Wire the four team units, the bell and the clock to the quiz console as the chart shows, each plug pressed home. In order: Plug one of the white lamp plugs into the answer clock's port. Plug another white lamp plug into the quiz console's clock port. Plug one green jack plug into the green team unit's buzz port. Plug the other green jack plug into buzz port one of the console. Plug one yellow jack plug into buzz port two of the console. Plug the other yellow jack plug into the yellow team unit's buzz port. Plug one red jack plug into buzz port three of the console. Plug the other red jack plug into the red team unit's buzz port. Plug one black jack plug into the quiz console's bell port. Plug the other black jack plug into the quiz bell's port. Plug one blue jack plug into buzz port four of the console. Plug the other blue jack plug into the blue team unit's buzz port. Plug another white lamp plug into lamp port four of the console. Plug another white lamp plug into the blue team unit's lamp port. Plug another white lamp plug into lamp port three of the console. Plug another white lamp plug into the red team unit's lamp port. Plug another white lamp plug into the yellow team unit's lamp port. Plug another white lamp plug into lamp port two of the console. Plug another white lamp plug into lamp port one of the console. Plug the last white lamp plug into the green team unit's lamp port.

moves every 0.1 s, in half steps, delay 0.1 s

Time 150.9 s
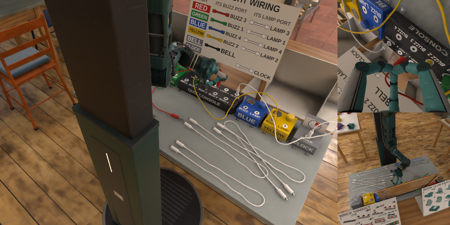C545 R559667464568569525439535571000t500491637i505503634m492505638e495612401

hold
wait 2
R500502500
R500506500
R500510500502502500500
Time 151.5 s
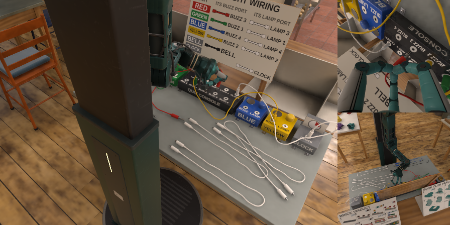C545 R559667464568569524439535571000t500491637i505503634m492505638e495612401

R500512500
R498512500
R498512500500500502500
R498510500
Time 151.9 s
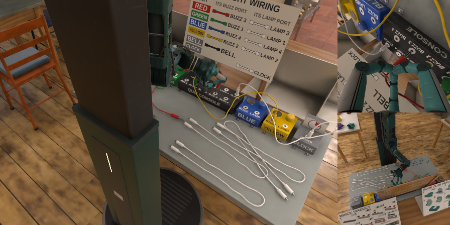C545 R559669464568569525439535571000t500491637i505503634m492505638e495612402

R495508497
R492506497
R489508495
R489506495t500513490i490494491m517490485
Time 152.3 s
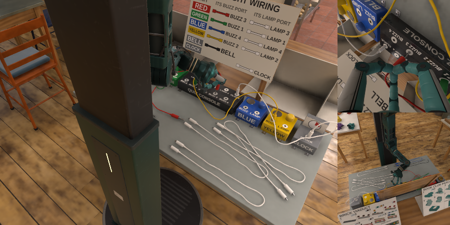C545 R558671464568569525439534571000t500491637i505503634m492505638e495612402

R489506495t500511492i493496494m514492489
R491508495
R494510497
R498512498t500512491i491495492m516491487
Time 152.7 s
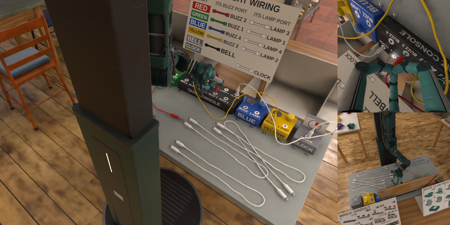C545 R556672463568569525439534572000t500491638i505503634m491505638e495612402

R500516500t500514489i489494490m518490484
R500518500t500516488i487493488m520488482
R500516500t500517486i485491485m522487478
R500518498t500519484i483490482m524486475
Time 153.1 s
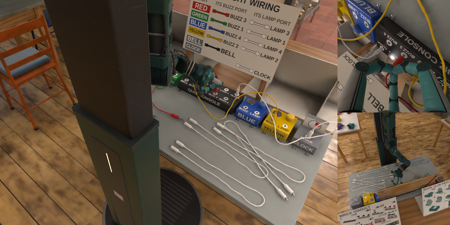C545 R556674463568569525439534572000t500491637i505503634m491505638e495612403

R500520498t500520483i482490481m525486474
R497524496
R498526498
R498524498
